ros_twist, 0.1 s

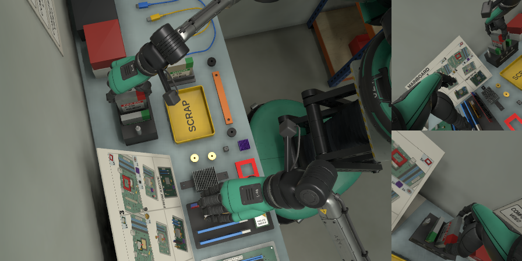R 679 -84 164, 0 0 -100, 99 10 0, 43, tips 15 7 124, 15 87 125, 6 44 66, -9 40 59, -21 40 53. L 483 185 246, 0 0 -100, -100 0 0, 96, tips 15 12 123, 21 -106 124, 4 -106 125, -12 -107 122, -28 -104 102. Base. Camera 612 240 1026, -9 -25 -96, -99 14 6

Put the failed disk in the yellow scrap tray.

right_twist: {linear: {x: -0.048, y: -0.004, z: 0.136}, angular: {x: -0.12, y: 0.02, z: 0.00}}
right_gripper: {position: 0.029}
right_thumb: {thumb_x: 0.000, thumb_y: 0.000, thumb_z: 0.000}
right_index: {index_x: 0.000, index_y: 0.000, index_z: 0.000}
right_middle: {middle_x: 0.000, middle_y: 0.000, middle_z: 0.000}
right_ring: {ring_x: 0.000, ring_y: 0.000, ring_z: 0.000}
right_little: {little_x: 0.000, little_y: 0.000, little_z: 0.000}
left_twist: {linear: {x: 0.000, y: 0.000, z: 0.000}, angular: {x: 0.00, y: 0.00, z: 0.00}}
left_gripper: {position: 0.096}
left_thumb: {thumb_x: 0.000, thumb_y: 0.000, thumb_z: 0.000}
left_index: {index_x: 0.000, index_y: 0.000, index_z: 0.000}
left_middle: {middle_x: 0.000, middle_y: 0.000, middle_z: 0.000}
left_ring: {ring_x: 0.000, ring_y: 0.000, ring_z: 0.000}
left_little: {little_x: 0.000, little_y: 0.000, little_z: 0.000}
cmd_vel: {linear: {x: 0.000, y: 0.000}, angular: {z: 0.00}}
